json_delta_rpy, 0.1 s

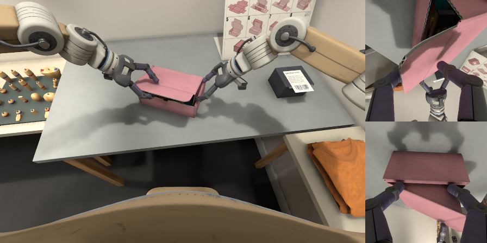R 500 -73 94, 19 54 -82, -95 32 -1, 75, tips 0 -46 146, 0 45 146. L 465 96 144, 15 -63 -76, 97 -6 23, 36, tips 0 27 146, 0 -25 146. Base. Head 0 60. Camera 87 0 566, 50 0 -87, 0 -100 0

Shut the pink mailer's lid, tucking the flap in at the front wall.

{"right": {"grip": 0.59}, "left": {"position": {"x": -2.4, "y": -1.4, "z": 3.6}, "rotation": {"roll": -2.1, "pitch": -4.3, "yaw": -3.0}}}
